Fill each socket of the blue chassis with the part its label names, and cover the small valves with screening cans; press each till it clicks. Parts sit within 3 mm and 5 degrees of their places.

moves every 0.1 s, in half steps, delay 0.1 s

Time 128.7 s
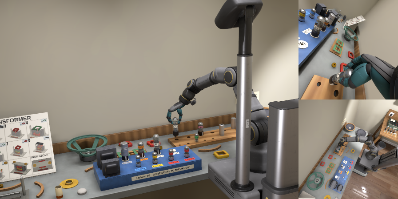C517 R524667692500600500400500509022t514521605i518555605m503557606e590593631

R492488450498546500500
R493488452498546500500
R493488452500544500500
R493488452500546500500
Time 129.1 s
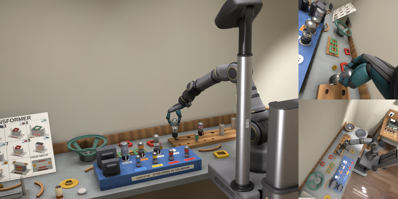C517 R523665683500600499407500537022t513521605i518555605m504557606e591587619

R493488452500546498500
R493488452500546498500
R493488452500546500500
R493488452500546500500
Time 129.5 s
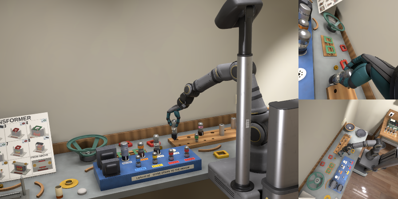C517 R521663674501600500423501564022t513521605i518555605m504557606e592582607

R491488453500548500500
R490488451498548500500
R490488449500548500500
R492488444500548500500
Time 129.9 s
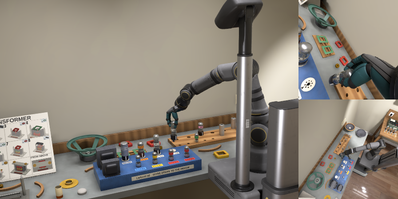C517 R519661664500600499444501583022t513521605i518555605m504557606e593581601

R492490444502546500500
R492500442500540500500
R490508447500534500500
R493518464500522500500
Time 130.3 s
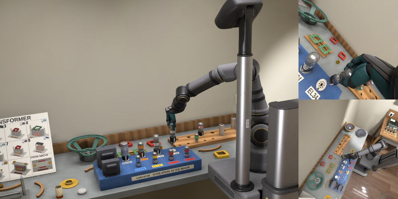C517 R518660654500600500468500595022t513521605i518555605m504557606e593581598

R497522482
R502522496
R502514500
hold
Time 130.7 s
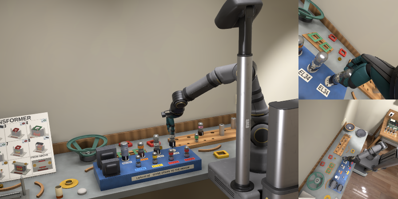C517 R517664651500600500475500597022t513521605i518555605m504557606e591582598

hold
hold
R498504502502496498500
R494508502504492496500
